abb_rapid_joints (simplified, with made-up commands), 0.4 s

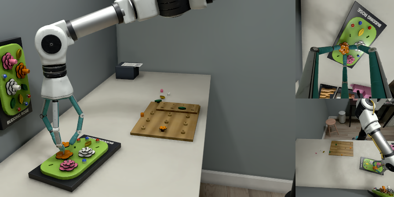R joints 82 5 -108 38 -81 72 43, 675 9 851, 0 0 -100, -98 18 0, 32, tips 0 -23 199, 19 11 199, -19 11 199. Torso joints 423. Base. Camera 243 655 1260, 25 -90 -35, -96 -27 -1
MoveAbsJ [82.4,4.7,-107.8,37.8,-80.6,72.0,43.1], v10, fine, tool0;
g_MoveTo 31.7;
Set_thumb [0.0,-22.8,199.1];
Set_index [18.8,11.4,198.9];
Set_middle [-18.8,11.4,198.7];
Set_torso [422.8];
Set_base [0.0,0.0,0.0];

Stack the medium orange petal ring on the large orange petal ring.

MoveAbsJ [81.8,4.3,-107.8,37.2,-80.7,71.6,43.1], v10, fine, tool0;
g_MoveTo 16.9;
Set_thumb [0.0,-18.6,198.2];
Set_index [15.2,8.7,197.7];
Set_middle [-15.1,8.8,197.7];
Set_base [0.0,0.1,0.0];
